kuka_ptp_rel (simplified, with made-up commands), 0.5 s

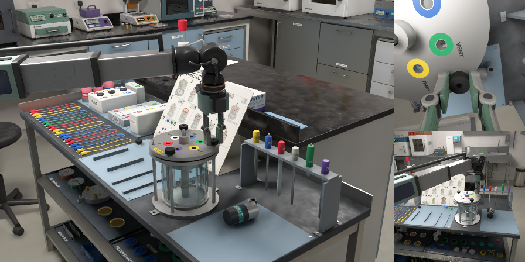R joints 34 94 170 170 0 -94 69, 714 -442 997, 0 0 -100, 98 -22 0, 24. Torso joints 681. Base. Camera -18 -1361 1501, 55 75 -38, 80 -60 -2

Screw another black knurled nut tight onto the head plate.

PTP_REL {A1 0.06, A2 0.00, A3 -0.4, A4 -0.4, A5 0.06, A6 -0.01, A7 60.28}
GRIP(0.2)
